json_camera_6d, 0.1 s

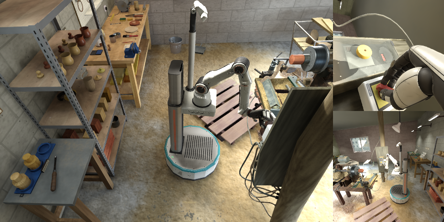R 718 124 1405, -3 73 -68, 62 -52 -58, 8, tips 21 50 176, 32 78 177, 9 82 177, -14 61 79, -31 59 72. Base. Camera 1387, -5 -69 -72
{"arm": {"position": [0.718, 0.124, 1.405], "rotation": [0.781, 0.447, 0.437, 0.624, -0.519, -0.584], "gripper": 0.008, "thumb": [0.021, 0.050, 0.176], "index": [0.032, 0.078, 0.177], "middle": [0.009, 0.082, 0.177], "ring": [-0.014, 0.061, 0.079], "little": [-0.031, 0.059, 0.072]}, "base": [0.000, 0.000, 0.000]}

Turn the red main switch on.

{"arm": {"position": [0.719, 0.124, 1.405], "rotation": [0.781, 0.449, 0.434, 0.623, -0.519, -0.585], "gripper": 0.000, "thumb": [0.023, 0.056, 0.175], "index": [0.032, 0.076, 0.177], "middle": [0.009, 0.079, 0.176], "ring": [-0.014, 0.061, 0.079], "little": [-0.030, 0.059, 0.073]}, "base": [0.000, 0.000, -0.001]}
